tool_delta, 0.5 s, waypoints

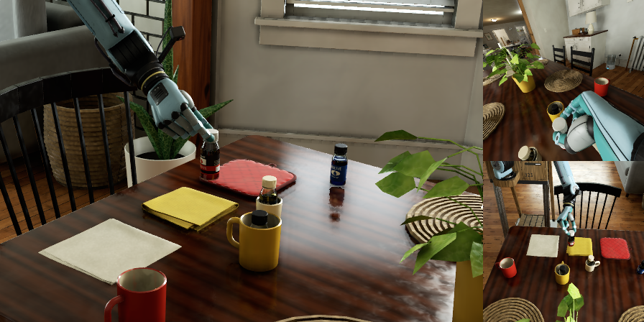R -47 512 1444, 73 69 3, 4 -1 -100, 14, tips 15 26 124, 15 64 126, 7 45 63, -10 42 56, -22 41 51. Camera 734, 1 37 93, 100 -4 0

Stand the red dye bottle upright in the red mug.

R452690451478500521486t502517495i502483495m500500500r500500500l500500500
